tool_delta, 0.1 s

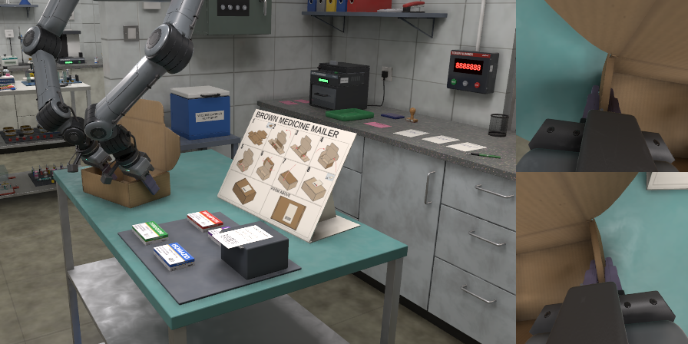R -316 517 1499, 36 83 42, 77 -1 -64, 14. L -484 534 1656, 34 85 41, 77 0 -64, 13. Base. Camera 560, 0 29 96, 100 -1 0

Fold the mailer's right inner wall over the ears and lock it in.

R498504506497499499493 L499499505500503502487
